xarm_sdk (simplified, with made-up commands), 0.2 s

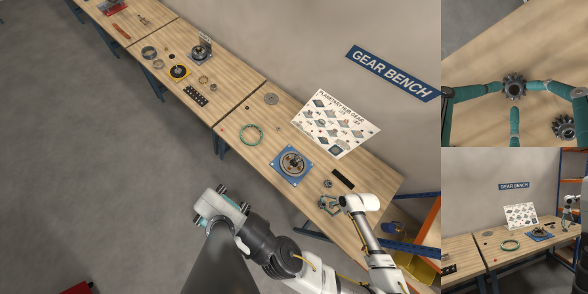R 438 -466 60, 0 0 -100, 94 33 0, 43, tips 0 -28 199, 25 14 199, -24 14 199. Base. Camera 21 22 1123, 29 22 -93, 60 -80 -1
arm.set_servo_cartesian([438.0, -466.1, 59.5, 180.0, -0.1, 109.5])
arm.set_gripper_position(211)
arm.move_thumb(0.0, -28.2, 199.5)
arm.move_index(24.8, 13.8, 199.3)
arm.move_middle(-23.9, 14.1, 199.0)
base.move(0.0, 0.0, 0.0)

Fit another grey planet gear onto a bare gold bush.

arm.set_servo_cartesian([438.9, -467.2, 45.1, 180.0, -0.1, 109.5])
arm.set_gripper_position(210)
arm.move_thumb(0.0, -27.9, 199.0)
arm.move_index(24.6, 13.7, 200.1)
arm.move_middle(-23.4, 14.0, 198.9)
base.move(0.1, 0.1, 0.0)
